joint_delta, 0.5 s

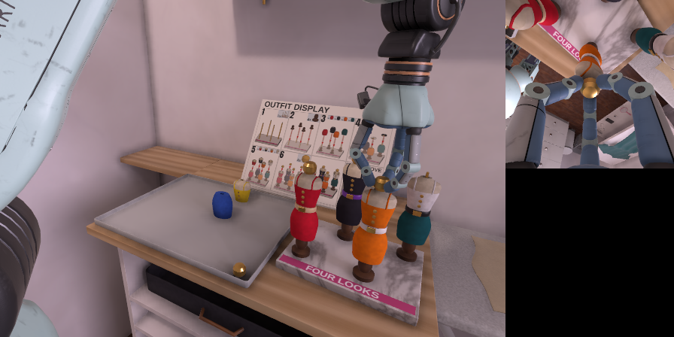R joints 54 20 90 5 68 44, 301 -402 212, -1 1 -100, -16 -99 -1, 19, tips 0 -18 147, 17 8 146, -15 9 146. Torso joints 303. Base. Camera -143 -244 385, 93 11 -36, 13 -99 3

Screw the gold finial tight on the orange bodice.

R500501499499500499520t500489499i507506500m491505500 B500500500
